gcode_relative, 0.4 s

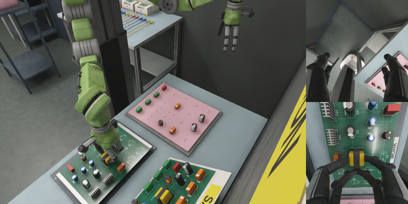R 443 -412 45, 0 1 -100, -100 -6 0, 28, tips 19 -22 145, 18 21 146, -18 5 145, -18 -4 145. L 473 293 192, 0 0 -100, 64 -77 0, 126, tips 18 74 147, 18 -74 147, -18 -74 147, -18 74 147. Base. Camera 829 -576 682, -49 50 -71, 73 68 -3

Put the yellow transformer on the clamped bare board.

T1 G91 G1 X-0.3 Y0.3 Z-1.5 A0.0 B0.0 C0.0 S13.3
T2 G91 G1 X-0.1 Y0.3 Z0.0
